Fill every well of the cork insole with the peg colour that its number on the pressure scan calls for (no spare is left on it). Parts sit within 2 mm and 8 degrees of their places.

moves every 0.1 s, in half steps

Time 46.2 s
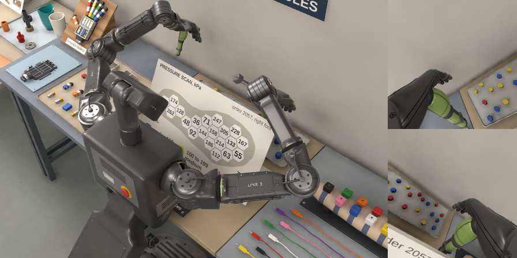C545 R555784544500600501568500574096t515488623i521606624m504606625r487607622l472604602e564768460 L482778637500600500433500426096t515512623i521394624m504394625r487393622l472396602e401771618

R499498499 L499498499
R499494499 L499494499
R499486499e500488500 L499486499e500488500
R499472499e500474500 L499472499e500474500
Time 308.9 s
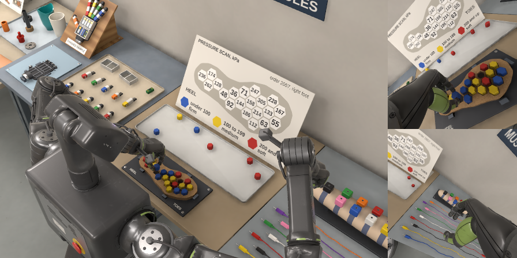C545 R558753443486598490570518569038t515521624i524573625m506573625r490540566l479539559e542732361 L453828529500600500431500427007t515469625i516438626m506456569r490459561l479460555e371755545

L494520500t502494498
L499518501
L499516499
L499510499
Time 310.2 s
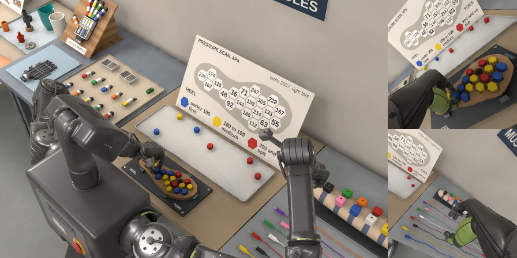C545 R558753443486598490570518569038t515521624i524573625m506573625r490540566l479539559e542732361 L453832529500600500431500427007t516469624i516438626m506456569r490459561l479460555e371757545

L499502501500504500500t500499500i500502500
L499502501500504500500t500501500i500499500
Lt500503499i499496500
Lt500504499i499494499
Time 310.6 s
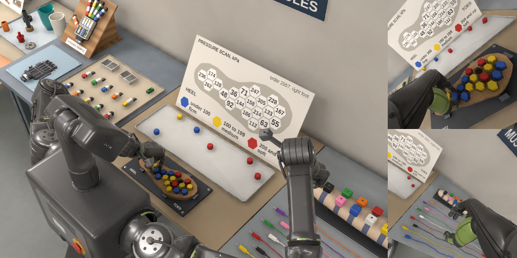C545 R558753443486598490570518569038t515521624i524573625m506573625r490540566l479539559e542732361 L453833530500600500430500429011t516472624i516437626m506456569r490459561l479460555e371757544

L499498499t500508499i500490499m500500502r500500502l500500502
Lt500505500i500493500l500501503
Li500496500m500500502
Lm500500502r500500502l500501502
Lt500499500i500501500m500500502r500500502
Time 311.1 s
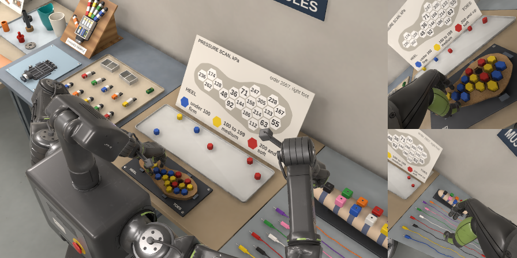C545 R558753443486598490570518569038t515521624i524573625m506573625r490540566l479539559e542732361 L453833530500600500430500429021t516478624i515429625m506456571r490459564l478461559e371757544

L497496500m500500502r500500502
L497484500m500500502r500500502l501500501
L494472497m500500502
L479476485
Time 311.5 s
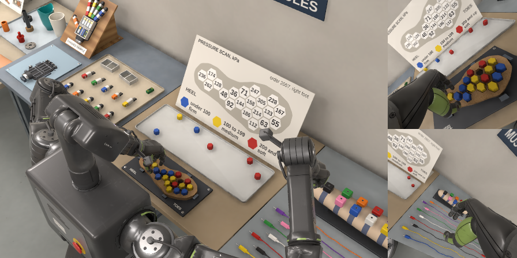C545 R559753443486598490570518569038t515521624i524573625m506573625r490540566l479539559e542732361 L452829529500600500430500429019t516477624i516429626m506456573r490459566l479461560e370756544

L463490472
L471500478
L489504492
L497508500
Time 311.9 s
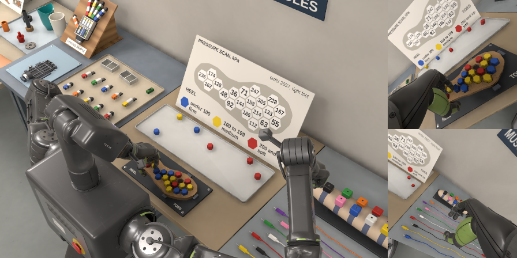C545 R558753443486598490570518569038t515521624i524573625m506573625r490540566l479539559e542732361 L447829526500600500430500429019t516477624i516429626m506456574r490459566l479461560e366756543

L500512500e507498504
L499516499
L499520499
L497522497
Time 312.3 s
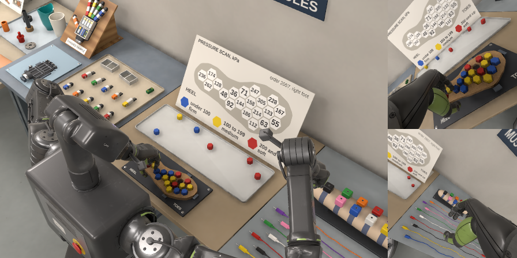C545 R558753443486598490570518569038t515521624i524573625m506573625r490540566l479539559e542732361 L448831526501600501430502429019t516477624i515430625m506456574r490459566l479461560e367756543

L496522499i500499500
L496522499
Li499496501
L496520496i499494502
hold
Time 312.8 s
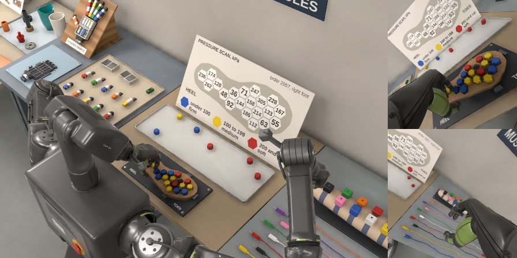C545 R558753442486598490570518569038t515521624i524573625m506573625r490540566l479539559e542732361 L448831526502600502430503429017t516477624i515434624m506456574r490459566l479461560e367757543

L494516497i500492503
L494502497i500491503
L497488497i500491503
L511484500
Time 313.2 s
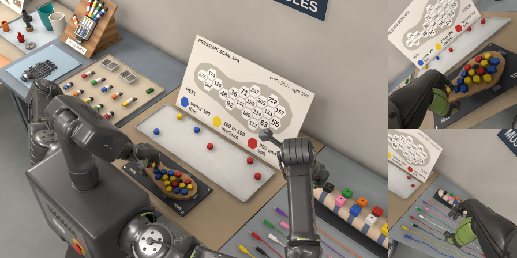C545 R558753443486598489570518569038t515521624i524573625m506573625r490540566l479539559e542732361 L448830526500600500430501429021t516477624i515425627m506456574r490459566l479461560e367756543

L528484500499502501500i499500500
L549488498i500504499
L571492496500504500500
L590496496500506500500i500503499e594504516
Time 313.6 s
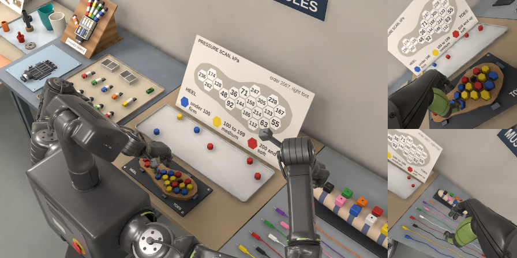C545 R558753443486598489570518569038t515521624i524573625m506573625r490540566l479539559e542732361 L458828526500600500429500430020t516477624i515428626m506456574r490459566l479461560e377757546

L602498496500506500500
L605498496500506500500
L603498494
L605496496501504499500
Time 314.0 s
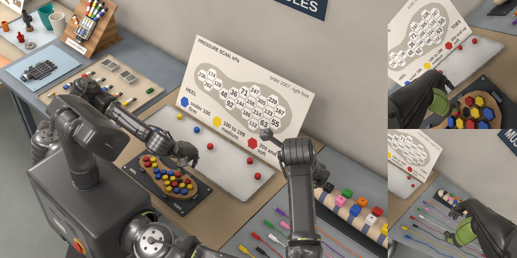C545 R559753443486598489570518569038t515521624i524573625m506573625r490540566l479539559e542732361 L482828525499600499426499433020t516477624i515429626m506456574r490459566l479461560e399759547

L605498496501506499500e595502483
L603498497500506497500e590496479
L603498497500506497500
L603498497501506499500
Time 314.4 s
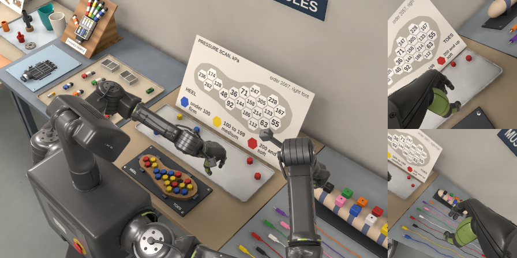C545 R559753443486598490570518569038t515521624i524573625m506573625r490540566l479539559e542732361 L505828524499600499423499436020t516477624i515429626m506456574r490459566l479461560e419759542

L603496497501504499500
L603496497501504499500
L600498497501506499500
L592502497e576504442
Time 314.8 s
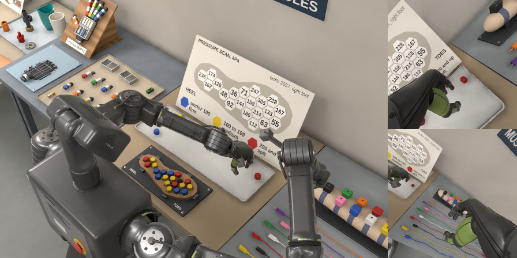C545 R559753443486598490570518569038t515521624i524573625m506573625r490540566l479539559e542732361 L531828523499600500420499440020t516477624i515429626m506456574r490459566l479461560e437761532

L579508499500504497500e567506443
L555512501
L533518501
L513512501
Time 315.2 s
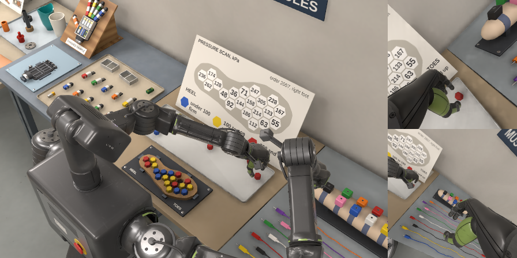C545 R559753443486598490570518569038t515521624i524573625m506573625r490540566l479539559e542732361 L543831523500600499419499441020t516477624i515429626m506456574r490459566l479461560e448762522

hold
hold
hold
L497498500
L497498500500502500500
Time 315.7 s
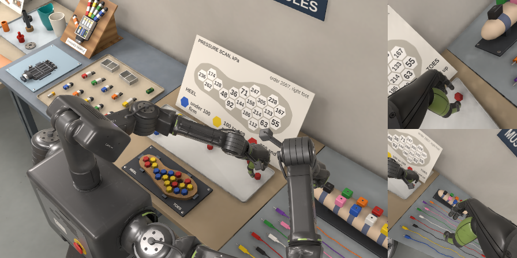C545 R559753443486598490570518569038t515521624i524573625m506573625r490540566l479539559e542732361 L543832523500600500419500441020t516477624i515429626m506456574r490459566l479461560e449763521

L499506499t499496500i500506500
L499520501
L500522500i500506500
L497510500t500497501i500506500
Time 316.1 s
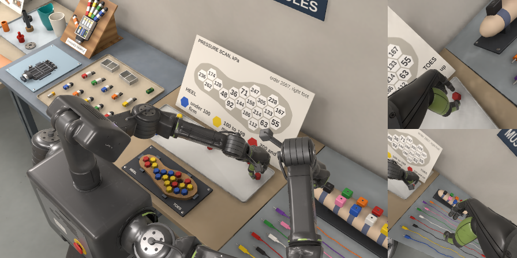C545 R559753443486598490570518569038t515521624i524573625m506573625r490540566l479539559e542732361 L543835523500600500419500441014t515474624i515434626m506456574r490459566l479461560e449765519

Lt500497501i500506500
Lt500496500i501506500
Lt500494500i501507500
L497498500t501495499i501505499
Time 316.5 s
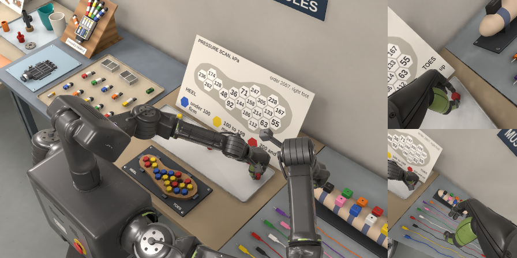C545 R559753443486598490570518569038t515521624i524573625m506573625r490540566l479539559e542732361 L543835523500600500419500442009t515471625i515439626m506456574r490459566l479461560e449765519

Lt501494498i501506498m500500498r500500498l500500498
Lm500500497r500500497l500500497
L497490500
L497476500m500500497r500500497l500500498
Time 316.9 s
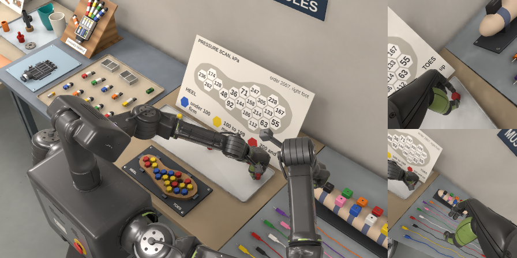C545 R559753443486598490570518569038t515521624i524573625m506573625r490540566l479539559e542732361 L543835523500600500419500442008t515471624i516440626m506456571r490459563l479461557e449765519

L489462500
L476456499499498501500m500500497r500499498l500499498
L459460499497496503500
L439472497496496504500e465476541
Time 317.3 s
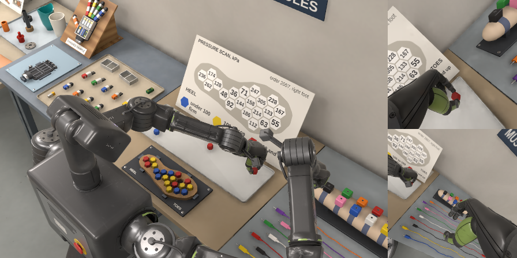C545 R559753443485598490570518569038t515521624i524573625m506573625r490540566l479539559e542732361 L540828523499600499420499441008t515471624i516440626m506456569r490459561l478460556e445761525

L419484497496494507500
L405494497494492509500
L398498496493492507500
L397498494492494509500
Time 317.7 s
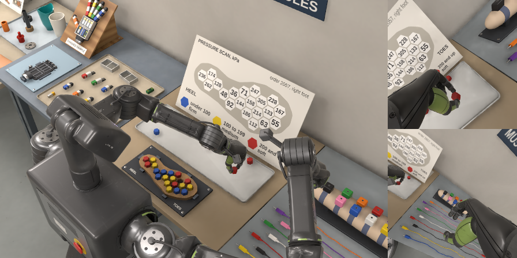C545 R559753443486598490570518569038t515521624i524573625m506573625r490540566l479539559e542732361 L520825522495600495423493436008t515471624i516440626m506456568r490458561l478460555e432758536

L397500494492494509500e434492536
L397500494492492509500e435490532
L395500496493492510500
L397500494493492510500
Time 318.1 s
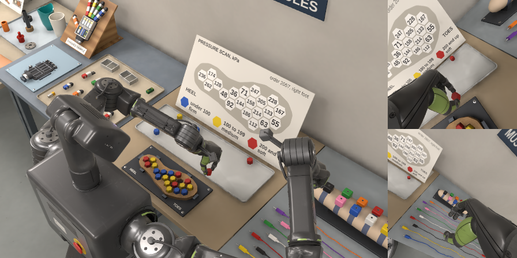C545 R559753443485598490570518569038t515521624i524573625m506573625r490540566l479539559e542732361 L498825521490599490427485433008t515471624i516440626m506456568r490458561l478460555e417756543

L402500494493492507500
L414502497493494507500
L431504497496496507500
L452506498497498506500
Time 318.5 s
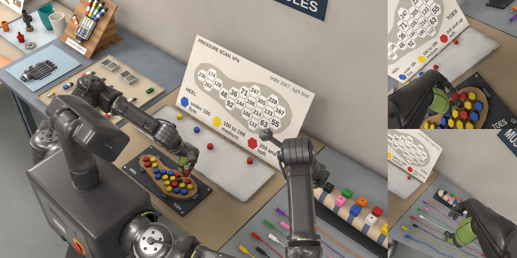C545 R558753443486598490570518569038t515521624i524573625m506573625r490540566l479539559e542732361 L479826520486598485432479430008t515471624i516440626m506456568r490458561l478460555e403756547

L472512498497498503500
L487518499e494504500
L494518500e504502499
L499516501
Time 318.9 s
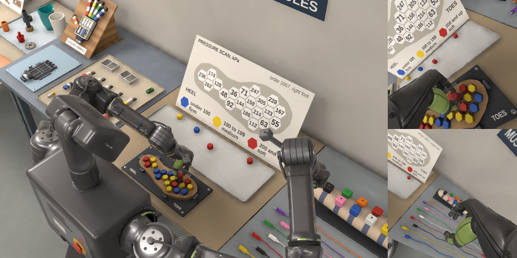C545 R559753443486598490570518569038t515521624i524573625m506573625r490540566l479539559e542732361 L475829520484597484432477430008t515471624i516440626m506456568r490458561l478460555e401757547

L499512499
L497506500
L497502500
hold
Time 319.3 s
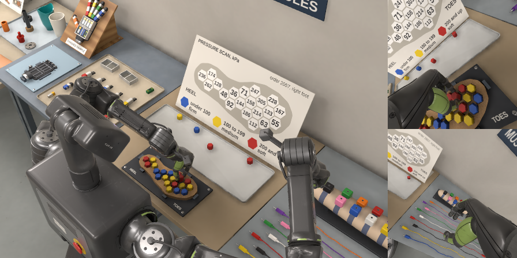C545 R559753443486598490570518569038t515521624i524573625m506573625r490540566l479539559e542732361 L476831520484597484432477430008t515471624i516440626m506456568r490458561l478460555e401758547

hold
hold
L499498499500496500500
L499500499500494500500
L499502499
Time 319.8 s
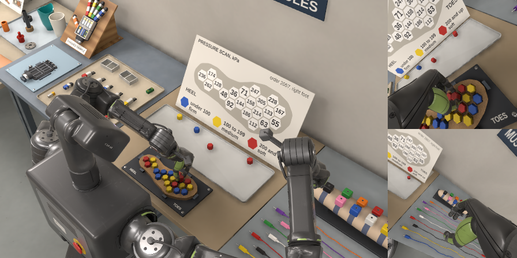C545 R559753443486598490570518569038t515521624i524573625m506573625r490540566l479539559e542732361 L476831520485597483434477428008t515471624i516440626m506456568r490458561l478460555e401759547

L499504499
L497504500
L497504500
L497504500
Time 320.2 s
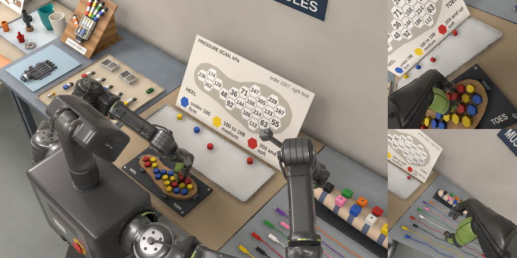C545 R559753443486598490570518569038t515521624i524573625m506573625r490540566l479539559e542732361 L476833519485597483434477428008t515471624i516440626m506456568r490458561l478460555e402759546

L497504500
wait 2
L497500500
L497496500
L497494500
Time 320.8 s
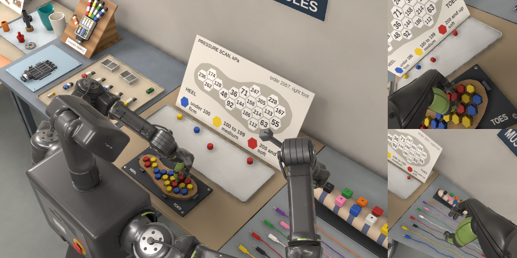C545 R559753443486598490570518569038t515521624i524573625m506573625r490540566l479539559e542732361 L476833520485597483434477428009t515472624i516440626m506456568r490458561l478460555e402759546

L497492500
hold
hold
hold
hold
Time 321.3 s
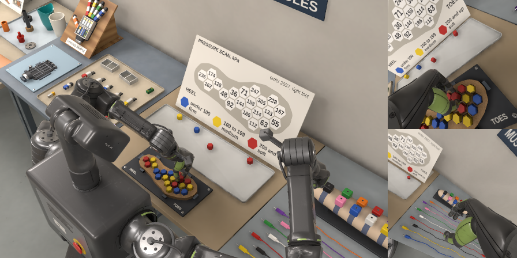C545 R559753443486598490570518569038t515521624i524573625m506573625r490540566l479539559e542732361 L476832520485597483434477428009t515471624i516440626m506456568r490458561l478460555e402759546

L497502500
L497504500
L497504500500498500500
L499502499
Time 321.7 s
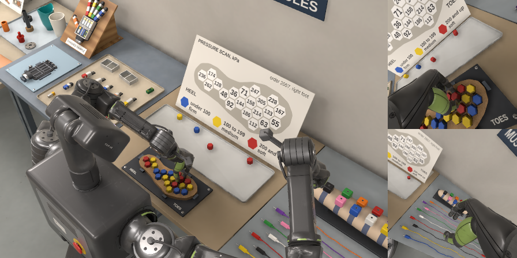C545 R559753443486598490570518569038t515521624i524573625m506573625r490540566l479539559e542732361 L476833520485597483435477428008t515471624i516440626m506456568r490458561l478460555e402759546

L499502499
hold
L497502500
L497500500
L497496500
L497492500
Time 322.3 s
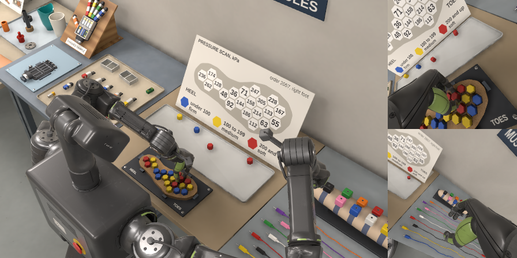C545 R559753443486598490570518569038t515521624i524573625m506573625r490540566l479539559e542732361 L476833520485597483435477427009t515471624i516440626m506456568r490458561l478460555e402760546

L497490500
hold
hold
hold
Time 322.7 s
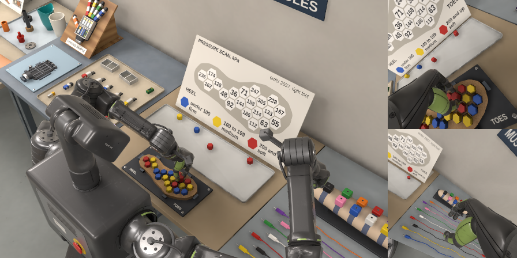C545 R559753443486598490570518569038t515521624i524573625m506573625r490540566l479539559e542732361 L476832520485597483435477427009t515471624i516440626m506456568r490458561l478460555e402759546

L497492500
L497486500
L497482500
L500482500
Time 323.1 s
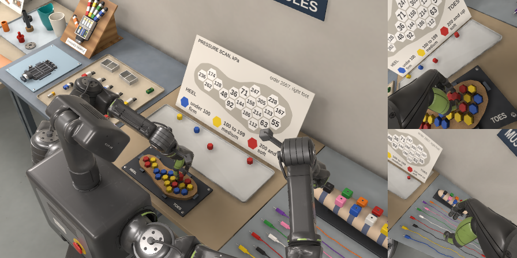C545 R559753443486598490570518569038t515521624i524573625m506573625r490540566l479539559e542732361 L476829520485597483435477428008t515471624i516440626m506456568r490458561l478460555e401758547

L511486500501502499500
L525490500
L548494502504504496500
L567496503506506494500e555498489
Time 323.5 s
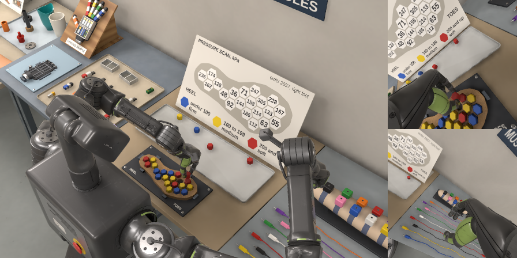C545 R558753443486598490570518569038t515521624i524573625m506573625r490540566l479539559e542732361 L482827520486598485433479428008t515471624i516440626m506456568r490458561l478460555e406758546

L582496505506508494500e565498485
L593496505506508491500e570500479
L599498504507510490500
L599498504508510491500
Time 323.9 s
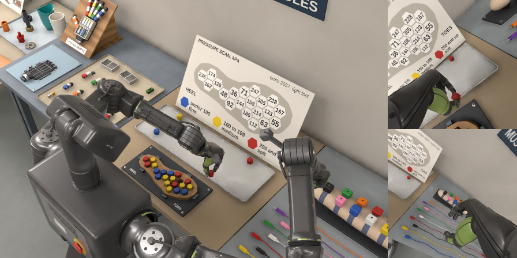C545 R559753443486598490570518569038t515521624i524573625m506573625r490540566l479539559e542732361 L502827521490599490428486432008t515471624i516440626m506456568r490458561l478460555e421758542

L596498504508508491500
L596498504507508490500
L598498506506510491500
L596498504506510491500e569504450
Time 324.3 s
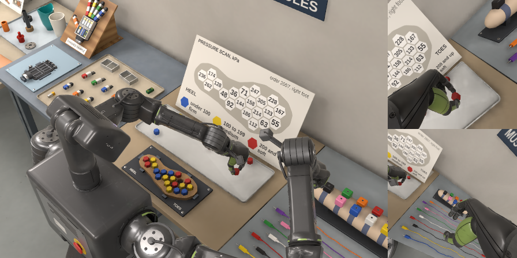C545 R559753443486598490570518569038t515521624i524573625m506573625r490540566l479539559e542732361 L527827523495600496422493437008t515471624i516440626m506456568r490458561l478460555e436760533

L588500505507508490500e564502448
L575502503506506491500
L552506504506504494500
L533510504504504496500
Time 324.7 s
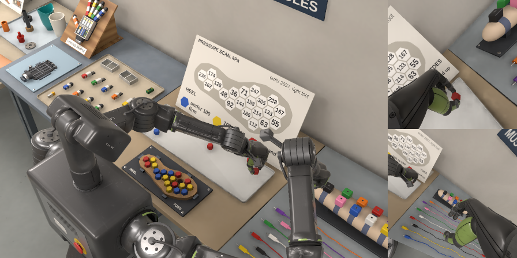C545 R559753443486598490570518569038t515521624i524573625m506573625r490540566l479539559e542732361 L542828523499600500419499441008t515471624i516440626m506456568r490458561l478460555e448760523

L514520503
L501526501
L497524500
L496518499
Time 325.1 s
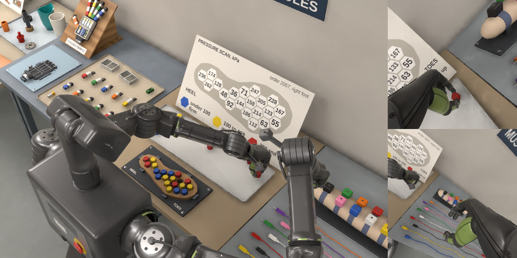C545 R559753443486598490570518569038t515521624i524573625m506573625r490540566l479539559e542731361 L544833524500600500419500441008t515471624i516440626m506456568r490458561l478460555e450764519

L497512497e498520490
L497506500e500520492
L497502500
hold
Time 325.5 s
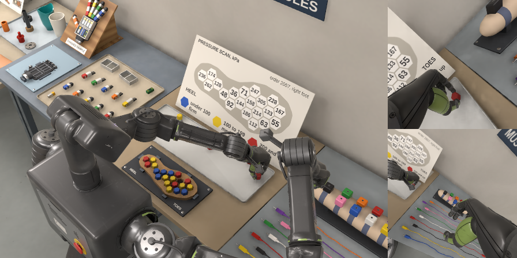C545 R559753443486598490570518569038t515521624i524573625m506573625r490540566l479539559e542732361 L544836524500600500419500441008t515471624i516440626m506456568r490458561l478460555e449767518

hold
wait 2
L494496500
hold
hold
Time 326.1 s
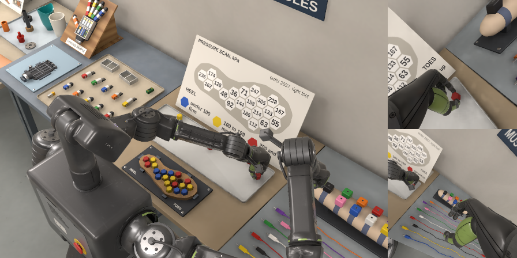C545 R559753443486598490570518569038t515521624i524573625m506573625r490540566l479539559e542732361 L543835524500600500419500441008t515471624i516440626m506456568r490458561l478460555e449767519

hold
Lt501497499i500502499
Lt499500500i500501500
Lt500502500i500498500
Lt500504500i500496500
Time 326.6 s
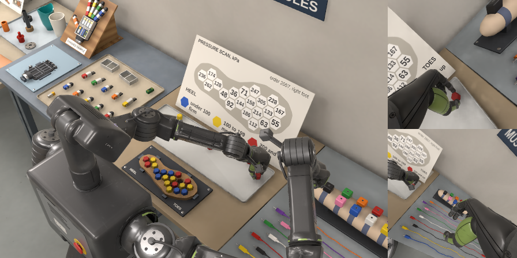C545 R559753443486598490570518569038t515521624i524573625m506573625r490540566l479539559e542732361 L543835524500600500419500441010t515473624i516439626m506456568r490458561l478460555e449767519

Lt500509500i499488499m500500502r500500501l500500501
Lt500507500i499490500m500501503r500501503l500501502
Lt500502500i499494500m500501504r500502503l501501503
Lt500498500i500499500m500501503r500501503
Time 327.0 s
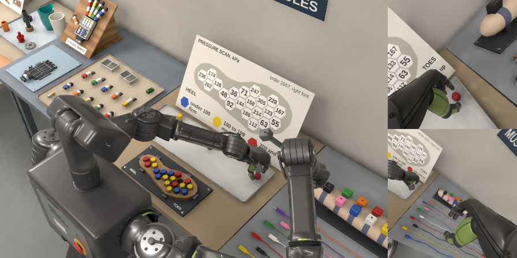C545 R559753443486598490570518569038t515521624i524573625m506573625r490540566l479539559e542732361 L543835524500600500419500441022t515480624i515429626m507457571r490460563l478461557e449767519

Lm500500502r500500502l500500502
Lm500500502r500500502
Lm500499502l500500501
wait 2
L497482500
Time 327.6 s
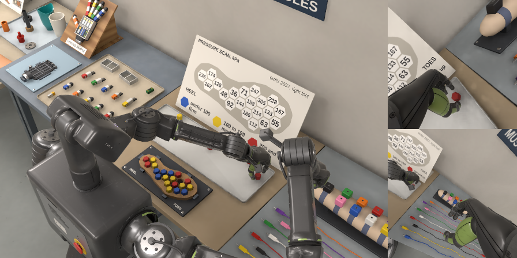C545 R559753443486598490570518569038t515521624i524573625m506573625r490540566l479539559e542732361 L543835524500600500419500441020t515477624i515429625m507456574r490460566l479461559e449767519

L497468500
L494472506500496500500
L492484511500490500500
L490490519500484500500
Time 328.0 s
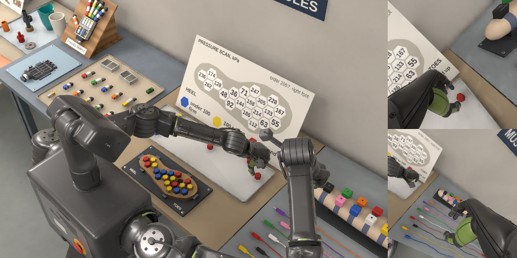C545 R559753443486598490570518569038t515521624i524573625m506573625r490540566l479539559e542732361 L543830525500600500422500437020t515477624i515429625m507456574r490460566l479461559e448765520

L488492527500478500500
L485494533500472500500
L483496537501468499500
L483498537501468499500
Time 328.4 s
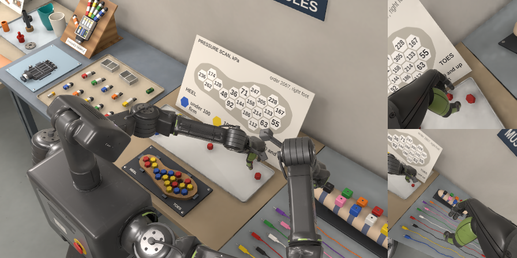C545 R559753443486598490570518569038t515521624i524573625m506573625r490540566l479539559e542732361 L540830533500600500437500422020t515477624i515429625m507456574r490460566l479461559e449764520

L482498538500468500500
L485500536500472500500
L488502530500476500500
L490504521500482500500
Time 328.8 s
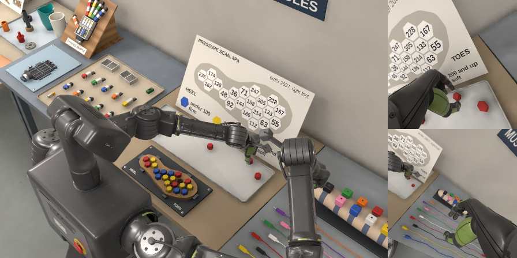C545 R559753443486598490570518569038t515521624i524573625m506573625r490540566l479539559e542732361 L538831540500600500454500411020t515477624i515429625m507456574r490460566l479461559e450765519

L490504513500488500500
L492502506
L496500501
hold
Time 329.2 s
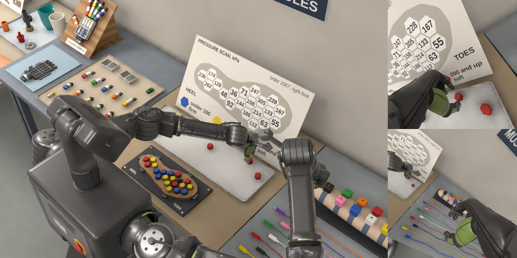C545 R559753443486598490570518569038t515521624i524573625m506573625r490540566l479539559e542732361 L537832541500600500457500410020t515477624i515429625m507456574r490460566l479461559e450765518

hold
L497512500500498500500t500495500i500505500
L497524500
L497518500t500495500i500505500
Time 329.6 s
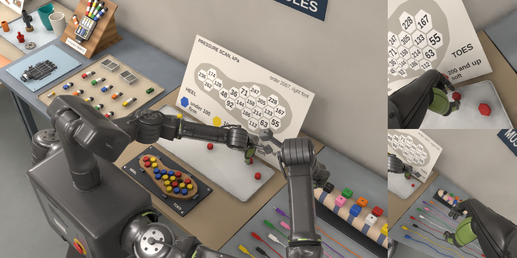C545 R559753443486598490570518569038t515521624i524573625m506573625r490540566l479539559e542732361 L537835541500600500458499409015t515474624i515432626m507456574r490460566l479461559e451767516

L497504500501500499500t500495500i500506500
Lt500496500i500505500
Lt500496500i500506500
Lt500499500i500502500
